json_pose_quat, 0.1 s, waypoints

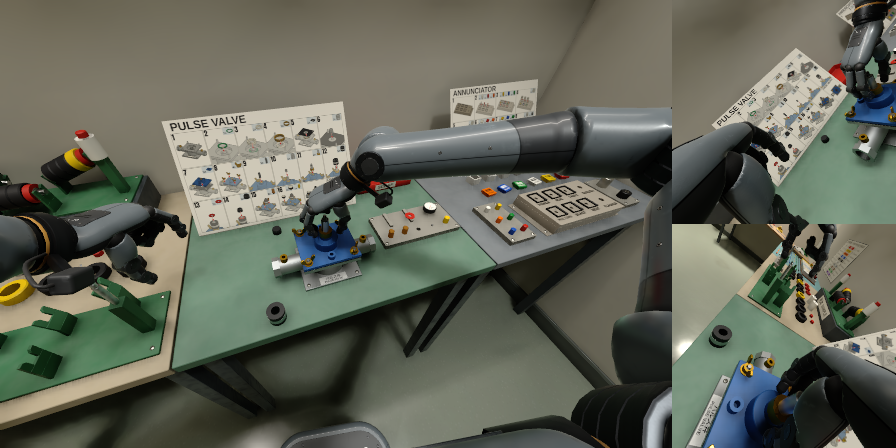R 515 -44 132, 5 -2 -100, 11 99 -1, 42, tips 17 17 124, 26 76 124, 6 76 125, -13 40 66. L 418 241 219, 19 -5 -98, -95 24 -20, 46, tips 17 -4 124, 27 -89 125, 6 -44 75, -13 -40 66. Base. Head -8 45. Camera 131 -12 535, 70 -10 -71, -14 -99 0
{"right": {"position": [0.515, -0.044, 0.132], "rotation": [0.028, 0.054, 0.998, -0.008], "gripper": 0.042, "thumb": [0.017, 0.017, 0.124], "index": [0.026, 0.076, 0.124], "middle": [0.006, 0.076, 0.125], "ring": [-0.013, 0.040, 0.066]}, "left": {"position": [0.418, 0.241, 0.219], "rotation": [0.058, -0.613, 0.784, -0.079], "gripper": 0.046, "thumb": [0.017, -0.004, 0.124], "index": [0.027, -0.089, 0.125], "middle": [0.006, -0.044, 0.075], "ring": [-0.013, -0.040, 0.066]}, "base": [0.000, 0.000, 0.000], "head": [-0.139, 0.785]}

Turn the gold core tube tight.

{"right": {"rotation": [0.021, -0.235, 0.972, -0.015], "thumb": [0.017, 0.018, 0.124], "index": [0.027, 0.077, 0.124]}, "left": {"rotation": [0.057, -0.612, 0.784, -0.081], "thumb": [0.017, -0.003, 0.124], "index": [0.028, -0.089, 0.125]}, "base": [0.000, 0.000, -0.001], "head": [-0.154, 0.785]}
